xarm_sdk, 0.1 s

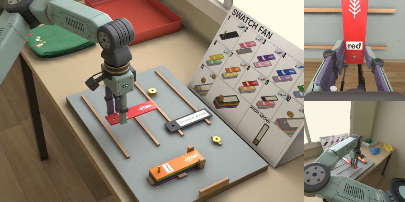R 556 -207 106, 0 1 -100, -26 -97 -1, 39. Base. Camera -49 -916 903, 56 54 -63, 70 -71 1
arm.set_servo_cartesian([555.5, -206.7, 106.1, -179.6, 0.1, -14.8])
arm.set_gripper_position(276)
base.move(0.0, 0.0, 0.0)

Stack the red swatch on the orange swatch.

arm.set_servo_cartesian([548.7, -261.6, 112.1, -180.0, -0.1, -14.9])
arm.set_gripper_position(212)
base.move(0.0, 0.1, 0.0)
